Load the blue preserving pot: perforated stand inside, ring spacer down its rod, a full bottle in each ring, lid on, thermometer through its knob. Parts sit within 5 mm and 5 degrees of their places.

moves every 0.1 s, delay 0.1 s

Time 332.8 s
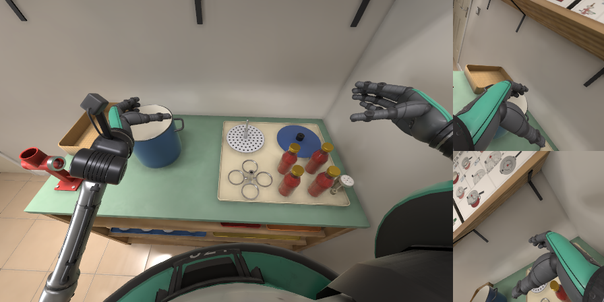C552 R570554326414524545546496589096t515488623i521606624m504606625r487607622l472604602e583591213 L446571341548532582586502449096t515512623i521394624m504394625r487393622l472396602e421600219

hold
B500503498
B502512494
B503525488
B505537482
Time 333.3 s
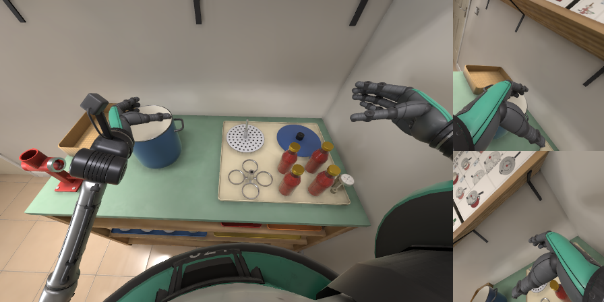C552 R570554326414523545546496589096t515488623i521606624m504606625r487607622l472604602e580591213 L445571341547533582586502449096t515512623i521394624m504394625r487393622l472396602e419600219

B506547477
B508554474
B509557472
B509557471
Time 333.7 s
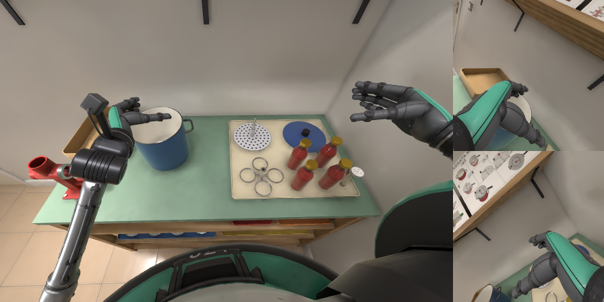C552 R570553326414524545546496589096t515488623i521606624m504606625r487607622l472604602e583591214 L446571341548532582586502449096t515512623i521394624m504394625r487393622l472396602e422600219

B508555472
B507550475
B506541480
B504530485
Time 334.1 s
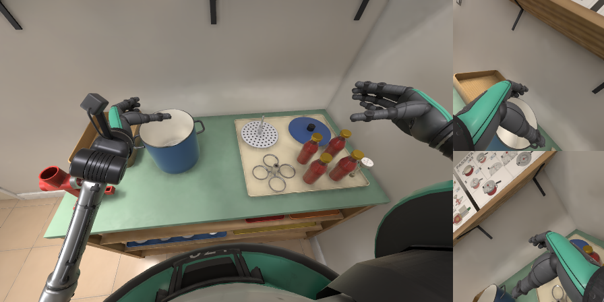C552 R570553326414524545546496589096t515488623i521606624m504606625r487607622l472604602e584591214 L446571341548532582586502449096t515512623i521394624m504394625r487393622l472396602e423600219

B502517492
hold
hold
hold
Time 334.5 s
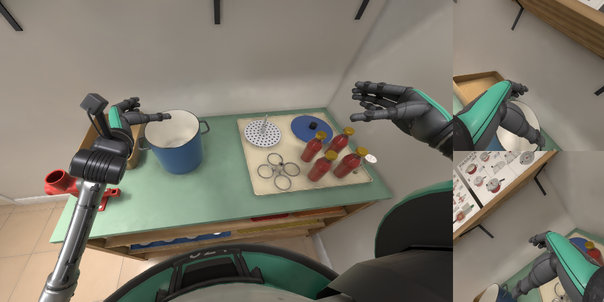C552 R570554326414524545546496589096t515488623i521606624m504606625r487607622l472604602e583591213 L446571341548532582586502449096t515512623i521394624m504394625r487393622l472396602e421600219

hold
hold
hold
R500505500e498506502 L500505500e500505500
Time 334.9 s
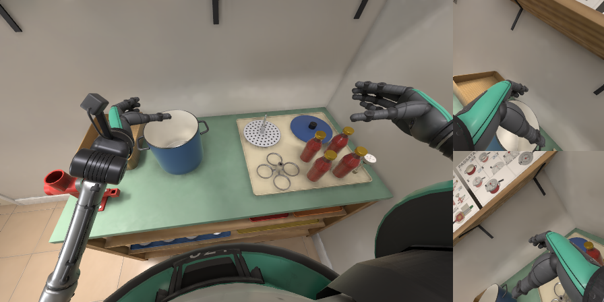C552 R570553326414524545546496589096t515488623i521606624m504606625r487607622l472604602e583591213 L446571341548532582586502449096t515512623i521394624m504394625r487393622l472396602e422600219

R502513501e496515503 L502513500e500513500
R502523501e494524504 L501523500e500521500
R500527501e493527503 L500527501e501525499
R499527500e493527502 L499528501e501525499
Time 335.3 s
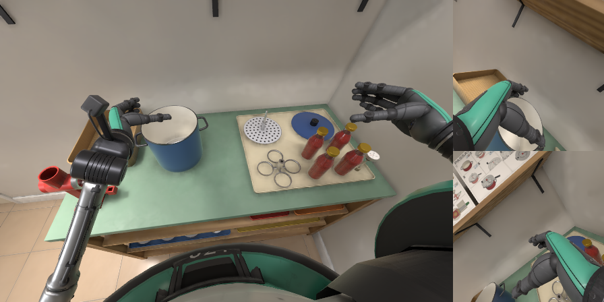C553 R570555325414524545546496589096t515488623i521606624m504606625r487607622l472604602e580592213 L446572340548533582586502449096t515512623i521394624m504394625r487393622l472396602e422600217

R499525500e494525502 L499525500e501524500
R500522500e496524503 L500522500e500524501
R500521500e497524503 L500520500500500500500e500523502
R500518500e497524505 L501517500e499523503
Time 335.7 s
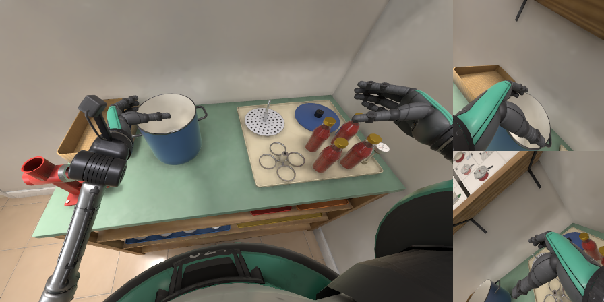C554 R571554323414524545546496589096t515488623i521606624m504606625r487607622l472604602e579591211 L447572337548533582586502449096t515512623i521394624m504394625r487393622l472396602e422599214

R501512499e497524509 L500511499e498521505
Re497516509
hold
hold
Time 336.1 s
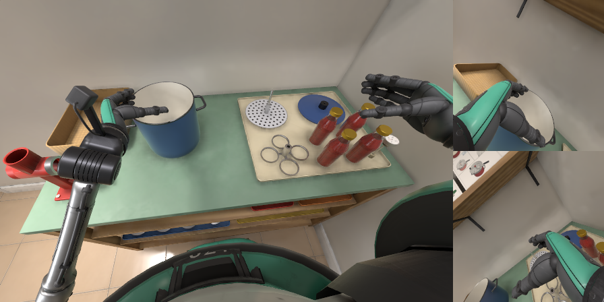C556 R571551320414524545546496589096t515488623i521606624m504606625r487607622l472604602e578592212 L447569335548533582586502449096t515512623i521394624m504394625r487393622l472396602e422599214

hold
hold
hold
hold
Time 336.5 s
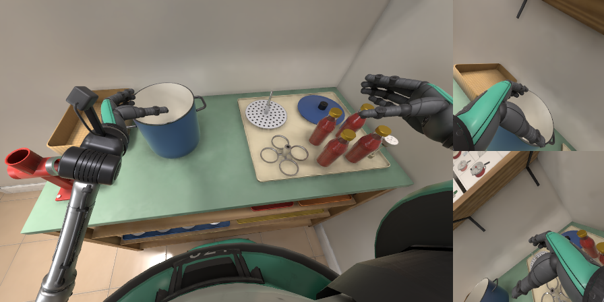C555 R571552321414524545546496589096t515488623i521606624m504606625r487607622l472604602e578592212 L447569335548533582586502449096t515512623i521394624m504394625r487393622l472396602e422599214

Ri501500500r500487501l500497502
Ri502500500m501500500r500460494l502476507
Ri502500500m502500500r502439468l506444494
Rm502500500r503449451l507439465
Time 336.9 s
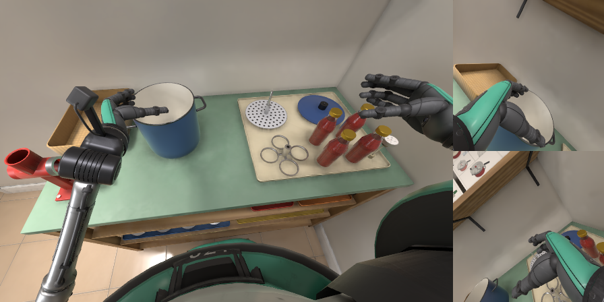C555 R571552321414524545546496589096t515488623i523605624m505606625r487564614l474576609e578592212 L447569335548533582586502449096t515512623i521394624m504394625r487393622l472396602e422599214

Rr503475457l504463452
Rl502490467
Rl500501486
Rt500501500i501497501m500499500r500501494l500501495
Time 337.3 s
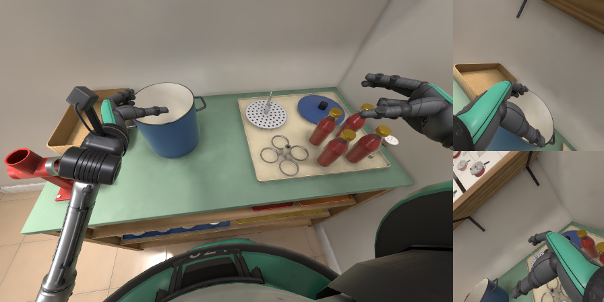C555 R571552321414524545546496589096t515488623i523606624m506606625r490539571l479538563e578592212 L447569335548533582586502449096t515512623i521394624m504394625r487393622l472396602e422599214

R500498501t500506501i501490501m500493500 L498500500
R499494503t500511501i500485501m500488500 L496500500500499500500
R498489510t500515501i500488500m500488500 L490500499500497500500
R496484518t500513500i500489500m500488500 L485500499500496500500
